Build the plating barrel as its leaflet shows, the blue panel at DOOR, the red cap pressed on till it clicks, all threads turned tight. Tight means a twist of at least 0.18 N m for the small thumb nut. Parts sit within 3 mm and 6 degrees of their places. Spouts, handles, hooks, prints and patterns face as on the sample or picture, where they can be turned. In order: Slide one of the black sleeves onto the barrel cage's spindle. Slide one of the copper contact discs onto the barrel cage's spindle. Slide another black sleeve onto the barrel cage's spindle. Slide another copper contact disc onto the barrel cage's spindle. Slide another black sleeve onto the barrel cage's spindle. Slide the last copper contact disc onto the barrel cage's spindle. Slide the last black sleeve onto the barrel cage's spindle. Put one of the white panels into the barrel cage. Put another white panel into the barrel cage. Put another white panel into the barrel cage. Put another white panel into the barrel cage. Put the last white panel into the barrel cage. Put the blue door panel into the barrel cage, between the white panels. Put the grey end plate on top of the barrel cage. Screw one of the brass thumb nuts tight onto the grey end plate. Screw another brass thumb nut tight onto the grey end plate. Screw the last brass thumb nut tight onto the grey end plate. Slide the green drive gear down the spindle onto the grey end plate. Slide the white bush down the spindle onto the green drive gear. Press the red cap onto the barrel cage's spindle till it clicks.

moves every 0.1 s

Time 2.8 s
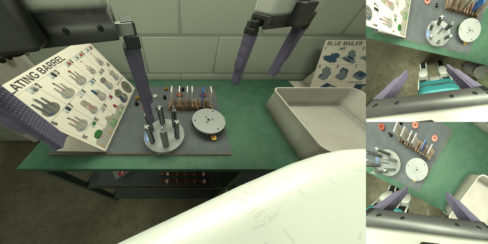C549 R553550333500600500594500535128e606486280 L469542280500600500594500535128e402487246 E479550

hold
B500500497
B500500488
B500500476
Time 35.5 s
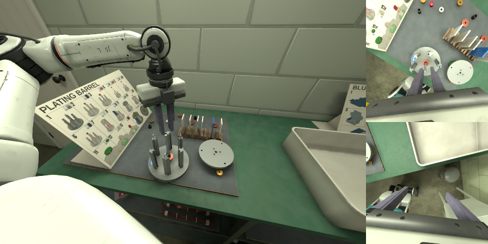C538 R615554246500600500584500446128e604491172 L486575334500600501586499550026e413516322 E532538

L519497548504510503500e529489509
L520504550505511502500
L519507551506511502500
L519508551506510502500
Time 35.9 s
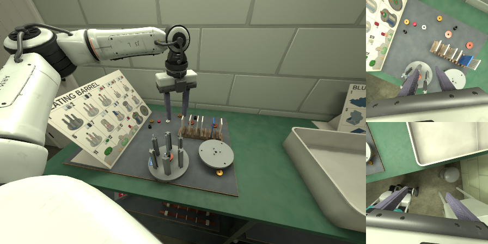C538 R615554246500600500584500446128e604491172 L495575355496600508593501536055e426514326 E532538

L520508551506510501500
L520509551506511501500
L520513550507511501500
L519519548507510501500
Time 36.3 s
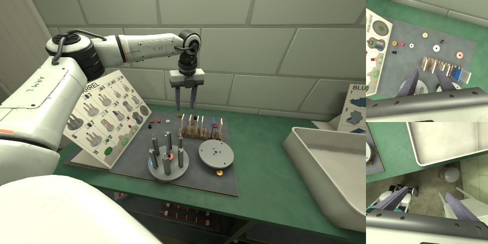C538 R615554246500600500584500446128e604491172 L504579377496599516598500520055e441517330 E532538

L518525546506509500500
L517531542505509500500
L514538536505508500500
L511544529505506500500
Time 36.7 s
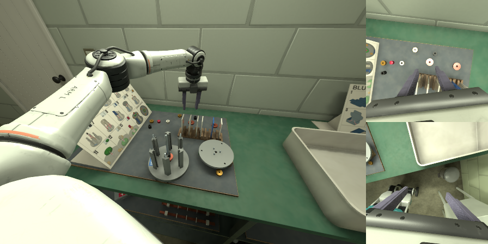C538 R615554246500600500584500446128e604491172 L511592394498597522600500507055e454525332 E532538

L507546520504504500500
L504544512e510521501
L502533506e506514500
L501520502
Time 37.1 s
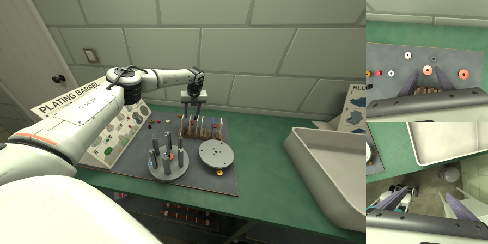C538 R615554246500600500584500446128e604491172 L513610400499597525600500504055e460535332 E532538

L501509501
L500504500
hold
hold
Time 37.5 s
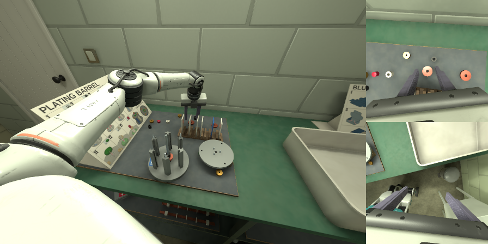C538 R615554246500600500584500446128e604491172 L513612400499597526600500504055e460536332 E532538

L500503500500501500500
L500508499
L500513499
L500515500
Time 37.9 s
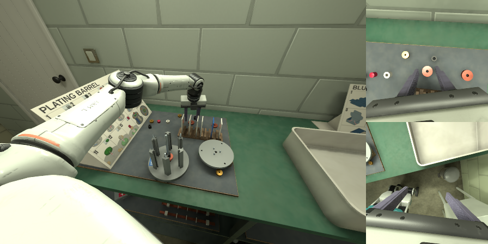C538 R615554246500600500584500446128e604491172 L513615400499597526600500503055e460537332 E532538

L500512500
L500508500
hold
hold
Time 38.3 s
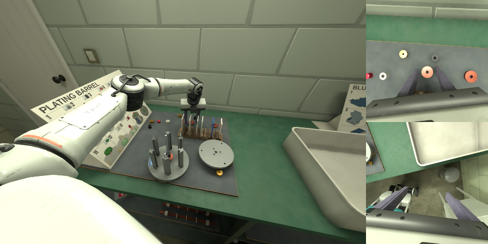C538 R615554246500600500584500446128e604491172 L513619400499597526600500503055e460539332 E532538

L500500500500500500476
hold
hold
hold
hold
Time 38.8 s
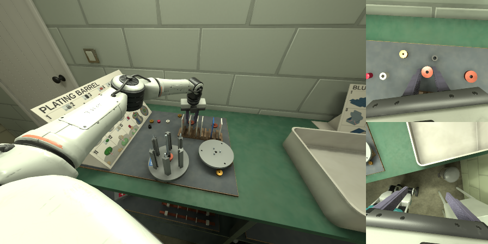C538 R615554246500600500584500446128e604491172 L513619400499597526600500503037e460539332 E532538

hold
L500500500500500500492
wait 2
L500493500
L500485500
L500471500
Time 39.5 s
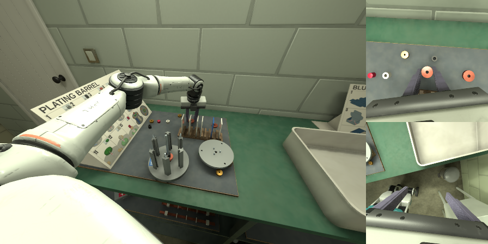C538 R615554246500600500584500446128e604491172 L513615400499597526600500503037e460538332 E532538

L500459498
L498452494500498500500
L495451489500496500500
L492453482500494500500
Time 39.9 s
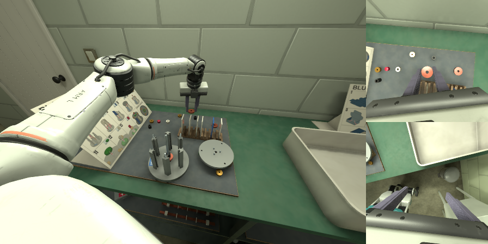C538 R615554246500600500584500446128e604491172 L512594397499596526600500507037e456527332 E532538

L489456475500492500500
L486462468499490500500e476473494
L484469462499488500500
L482476457499486501500
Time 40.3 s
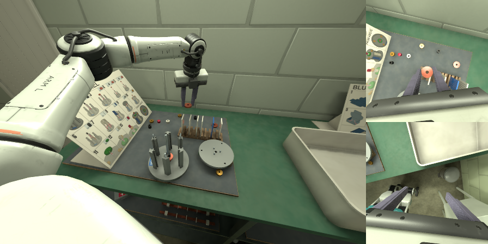C538 R615554246500600500584500446128e604491172 L506579384495596526598499521037e444516329 E532538

L481482454499485501500
L480488452499485500500
L480492451499484500500
L480494451499484500500e479491492
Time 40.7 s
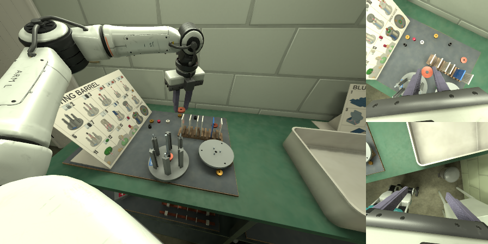C538 R615554246500600500584500446128e604491172 L498573364489596525591499543037e433511326 E532538

L480494450498484500500e481491492
L480494450498484500500e483493493
L480496451499484501500e485494493
L481501454499485501500e488496494
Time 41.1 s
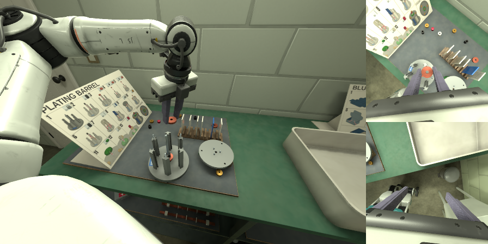C538 R615554246500600500584500446128e604491172 L489570342484596521578499563037e424508323 E532538

L484507459499487500500e490499495
L490511473499491500500
L496513488
L499509497
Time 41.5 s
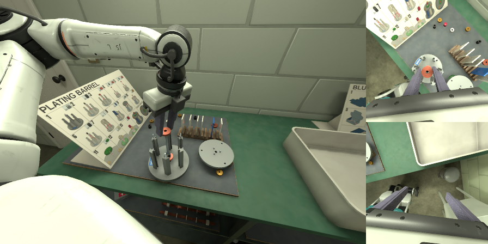C538 R615554246500600500584500446128e604491172 L484575330481596518569500573037e421508322 E532538

L500504499499499500500
hold
hold
L500503500
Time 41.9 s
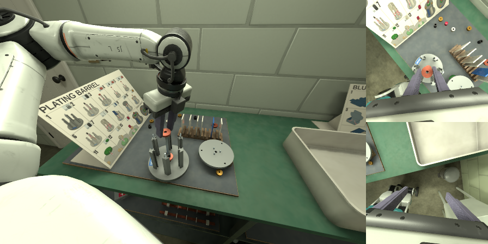C538 R615554246500600500584500446128e604491172 L484575330481597518568500573037e421508322 E532538

L500506500
L500506500
L500507500
L500512500
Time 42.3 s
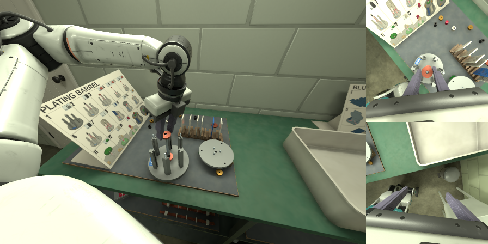C538 R615554246500600500584500446128e604491172 L484579330481597518568500573037e421509323 E532538

L500517500
L500523500
L501528500
L500529500e503509505
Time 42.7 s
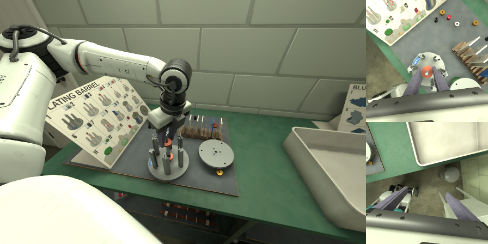C538 R615554246500600500584500446128e604491172 L484590330481597518568500573037e422513325 E532538

L500529500e503507504
L500528500
L501526500
L501519500
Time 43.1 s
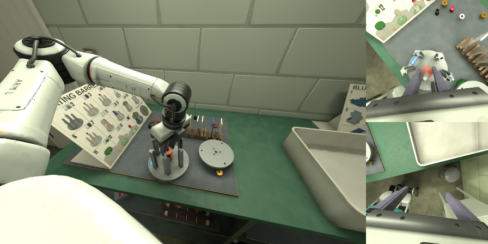C538 R615554246500600500584500446128e604491172 L484602330481597518568500573037e424517327 E532538

L500511500500500500510
L500504500500500500507
hold
hold
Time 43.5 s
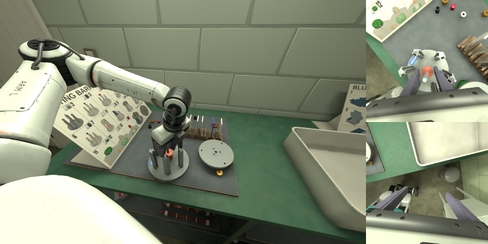C538 R615554246500600500584500446128e604491172 L484604330481597518568500573046e425519327 E532538

hold
hold
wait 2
L500493500
L500484500
